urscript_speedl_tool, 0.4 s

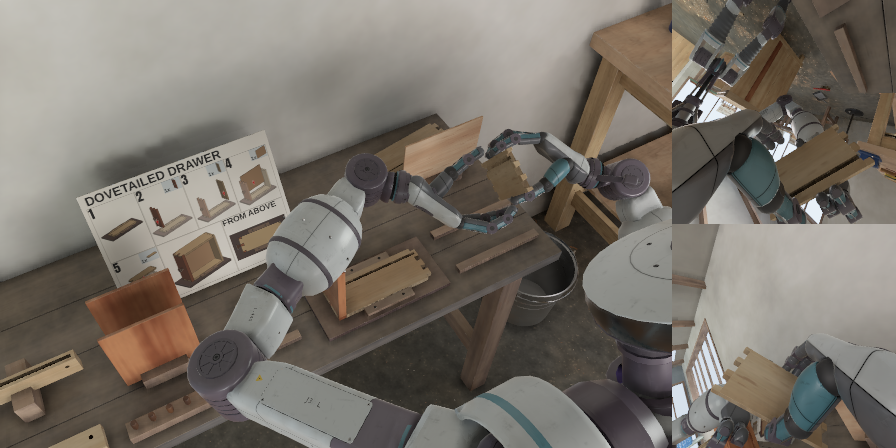R 320 984 893, -90 18 -39, -42 -53 74, 84, tips 21 4 154, 30 108 155, 6 109 154. L 277 964 849, 90 -22 38, -44 -53 73, 109, tips 21 7 153, 30 -123 155, 6 -123 154. Base. Camera 1266, -2 79 62, 100 3 0

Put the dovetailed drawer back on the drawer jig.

speedl(in_tool([-0.043, -0.014, 0.064, 0.00, 0.06, 0.17]), a=5) # right
rq_move(106) # right
set_thumb([0.000, 0.000, 0.000]) # right
set_index([0.000, 0.000, 0.000]) # right
set_middle([0.000, 0.000, 0.000]) # right
speedl(in_tool([-0.013, 0.007, -0.157, 0.31, 0.04, 0.36]), a=5) # left
rq_move(21) # left
set_thumb([0.000, 0.000, 0.000]) # left
set_index([0.000, 0.000, 0.000]) # left
set_middle([0.000, 0.000, 0.000]) # left
set_base([0.000, 0.000, 0.000])
